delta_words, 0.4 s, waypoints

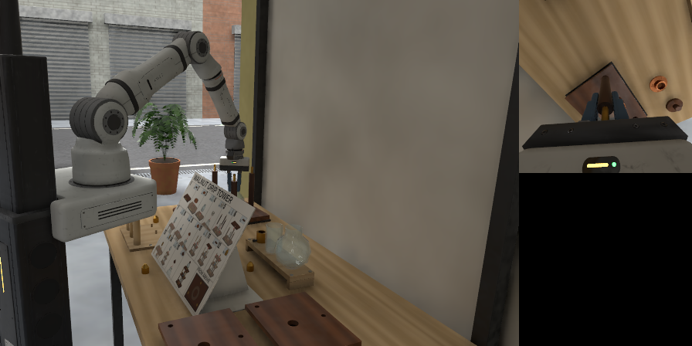R -84 424 1595, 0 100 0, -100 0 3, 23. Base. Camera 1293, 1 22 98, 100 -3 0

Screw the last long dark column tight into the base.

R left 2 up 1 near 1 tipaway 0 open 17 B500500500
